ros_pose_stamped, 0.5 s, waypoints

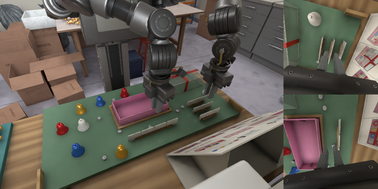R 601 -4 118, -1 0 -100, 97 23 -1, 15. L 605 238 107, 0 0 -100, 100 3 0, 17. Base. Camera 963 -211 540, -70 29 -66, 38 93 0
right_pose: {position: {x: 0.6010, y: -0.0043, z: 0.1175}, orientation: {x: -0.619, y: -0.785, z: 0.005, w: 0.005}}
right_gripper: {position: 0.0155}
left_pose: {position: {x: 0.6047, y: 0.2383, z: 0.1065}, orientation: {x: -0.698, y: -0.717, z: 0.001, w: 0.001}}
left_gripper: {position: 0.0165}
base: {forward: 0.0000, left: 0.0000, turn_left: 0.000}

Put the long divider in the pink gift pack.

right_pose: {position: {x: 0.6331, y: 0.0129, z: 0.0731}, orientation: {x: -0.696, y: -0.718, z: -0.001, w: 0.002}}
left_pose: {position: {x: 0.6054, y: 0.2381, z: 0.1061}, orientation: {x: -0.698, y: -0.716, z: 0.001, w: 0.001}}
base: {forward: -0.0001, left: 0.0000, turn_left: 0.000}
